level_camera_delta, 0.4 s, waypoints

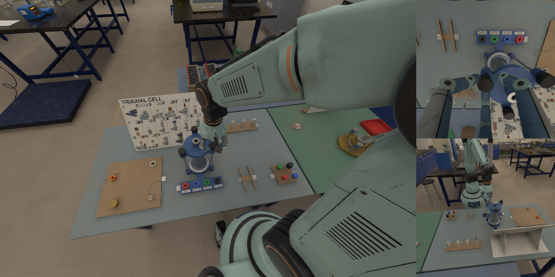R 17 475 296, 1 100 -1, -94 1 35, 23, tips 0 -19 146, 16 10 146, -18 10 146. Base. Camera 718, 0 82 57, 100 0 0

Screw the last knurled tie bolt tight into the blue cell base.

R500506501500500500486t500512494i487491493m515491492 B500500500
